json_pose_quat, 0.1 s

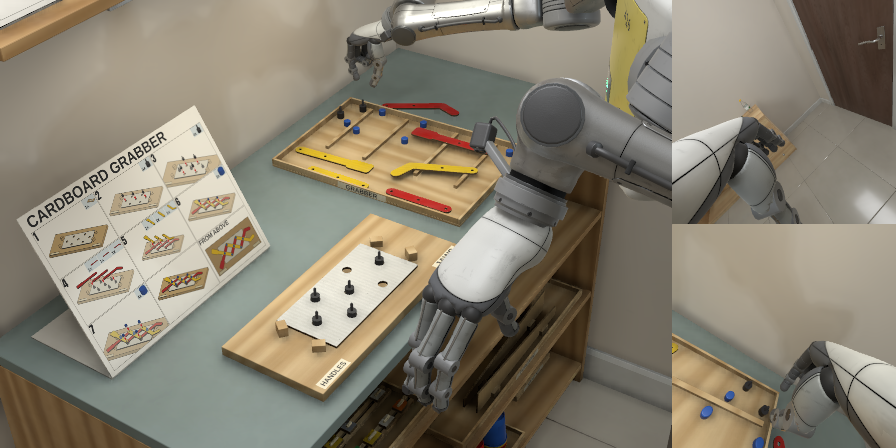R 525 -781 92, 5 -2 -100, 83 -55 6, 15, tips 15 29 134, 16 73 135, 7 47 80, -11 43 71. L 325 505 480, 0 0 -100, -64 -76 0, 104, tips 9 10 133, 25 -112 135, 6 -113 135, -11 -113 131. Base. Camera 345 1254 1159, 10 -81 -58, -99 -10 -4
{"right": {"position": [0.525, -0.781, 0.092], "rotation": [0.022, 0.880, 0.474, 0.017], "gripper": 0.015, "thumb": [0.015, 0.029, 0.134], "index": [0.016, 0.073, 0.135], "middle": [0.007, 0.047, 0.080], "ring": [-0.011, 0.043, 0.071]}, "left": {"position": [0.325, 0.505, 0.480], "rotation": [0.002, 0.939, -0.343, 0.000], "gripper": 0.104, "thumb": [0.009, 0.010, 0.133], "index": [0.025, -0.112, 0.135], "middle": [0.006, -0.113, 0.135], "ring": [-0.011, -0.113, 0.131]}, "base": [0.000, 0.000, 0.000]}

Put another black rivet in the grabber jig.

{"right": {"position": [0.528, -0.797, 0.069], "rotation": [0.028, 0.893, 0.448, 0.016], "gripper": 0.016, "ring": [-0.011, 0.044, 0.070]}}
